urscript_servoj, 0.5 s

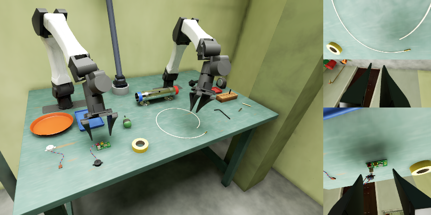R joints 19 0 127 21 101 16, 395 -205 752, 56 0 -83, 1 100 0, 64. L joints 12 21 84 51 71 -13, 464 172 818, 30 -39 -87, 51 84 -20, 24. Camera 922 -287 1199, -72 46 -52, 49 87 9
servoj([0.3308, 0.0009, 2.2127, 0.3628, 1.7549, 0.2853]) # right
rq_move(37) # right
servoj([0.2017, 0.3670, 1.4740, 0.8942, 1.2461, -0.2288]) # left
rq_move(174) # left

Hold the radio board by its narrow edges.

servoj([0.3317, 0.0310, 2.2461, 0.2835, 1.7635, 0.2946]) # right
